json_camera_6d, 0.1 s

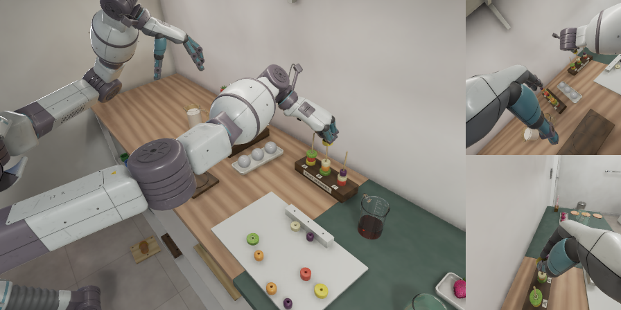R 297 -60 971, 50 51 70, 54 45 -71, 0, tips 22 43 153, 24 72 155, 9 54 92. L -174 -275 990, 11 79 60, -94 28 -19, 119, tips 21 14 152, 30 -130 154, 6 -130 154. Base. Camera 756, -11 -79 -60
{"right": {"position": [0.297, -0.060, 0.971], "rotation": [0.679, -0.733, 0.051, 0.542, 0.453, -0.707], "gripper": 0.000, "thumb": [0.022, 0.043, 0.153], "index": [0.024, 0.072, 0.155], "middle": [0.009, 0.054, 0.092]}, "left": {"position": [-0.174, -0.275, 0.990], "rotation": [0.320, 0.544, -0.776, -0.941, 0.276, -0.195], "gripper": 0.119, "thumb": [0.021, 0.014, 0.152], "index": [0.030, -0.130, 0.154], "middle": [0.006, -0.130, 0.154]}, "base": [0.000, 0.000, 0.000]}

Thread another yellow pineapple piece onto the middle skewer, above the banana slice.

{"right": {"position": [0.299, -0.051, 0.977], "rotation": [0.679, -0.733, 0.051, 0.542, 0.453, -0.708], "gripper": 0.000, "thumb": [0.022, 0.045, 0.153], "index": [0.024, 0.070, 0.155], "middle": [0.009, 0.055, 0.093]}, "left": {"position": [-0.174, -0.274, 0.990], "rotation": [0.320, 0.544, -0.776, -0.941, 0.276, -0.195], "gripper": 0.119, "thumb": [0.022, 0.014, 0.152], "index": [0.030, -0.130, 0.154], "middle": [0.006, -0.130, 0.154]}, "base": [0.000, 0.000, 0.000]}
